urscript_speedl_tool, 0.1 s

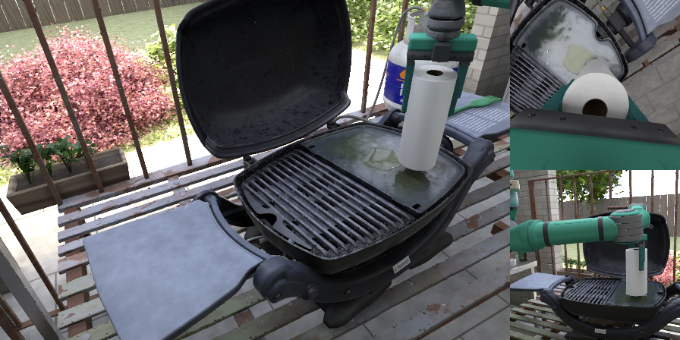R 383 382 795, -1 100 -1, 94 1 -33, 90. Camera 791, -4 55 83, 100 8 0

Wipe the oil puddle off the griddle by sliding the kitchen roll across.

speedl(in_tool([0.069, 0.082, 0.095, 0.00, 0.00, 0.00]), a=5)
rq_move(94)
